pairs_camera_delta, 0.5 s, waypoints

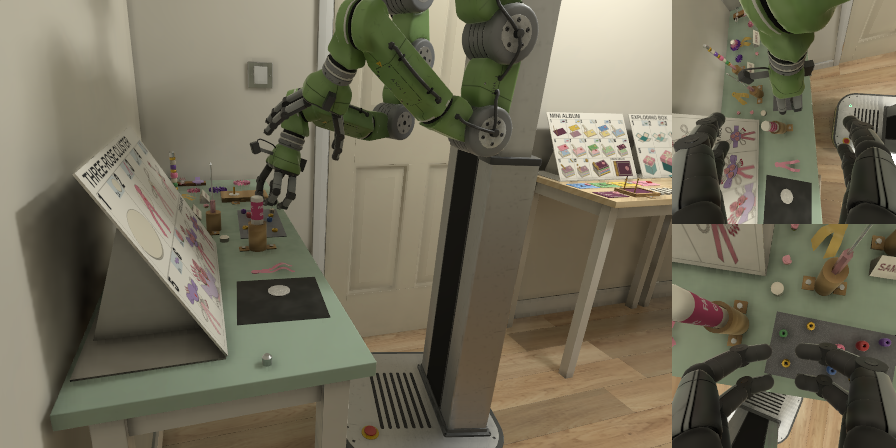R -162 -43 1029, -35 92 16, -46 -32 83, 22, tips 18 -19 131, 18 19 130, -18 19 130, -18 -19 131. L -66 -179 880, -44 61 65, 90 28 34, 126, tips 18 74 147, 18 -74 147, -18 -74 147, -18 74 147. Base. Camera 378, 4 -94 -33

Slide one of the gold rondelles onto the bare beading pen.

R: position x=-7 y=+61 z=+23 rotation rx=-0.4 ry=+0.4 rz=+0.3 grip=+1 thumb thumb_x=+0 thumb_y=+0 thumb_z=+0 index index_x=+0 index_y=+0 index_z=+0 middle middle_x=+0 middle_y=+0 middle_z=+0 ring ring_x=+0 ring_y=+0 ring_z=+0 | L: position x=+0 y=+0 z=+0
